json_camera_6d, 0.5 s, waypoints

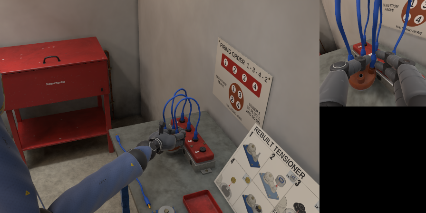R 69 113 1452, 45 -18 87, 88 21 -42, 7, tips 0 -15 176, 15 15 178, -15 16 178. Base. Camera 1865, 1 -84 -54
{"arm": {"position": [0.069, 0.113, 1.452], "rotation": [0.110, -0.960, -0.258, 0.884, 0.213, -0.416], "gripper": 0.007, "thumb": [0.000, -0.015, 0.176], "index": [0.015, 0.015, 0.178], "middle": [-0.015, 0.016, 0.178]}, "base": [0.000, 0.000, 0.000]}

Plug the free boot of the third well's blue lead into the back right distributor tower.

{"arm": {"position": [0.068, 0.128, 1.461], "rotation": [0.107, -0.959, -0.263, 0.882, 0.214, -0.420], "gripper": 0.000, "thumb": [0.000, 0.003, 0.168], "index": [0.015, 0.001, 0.172], "middle": [-0.015, 0.001, 0.172]}, "base": [0.000, 0.000, 0.000]}
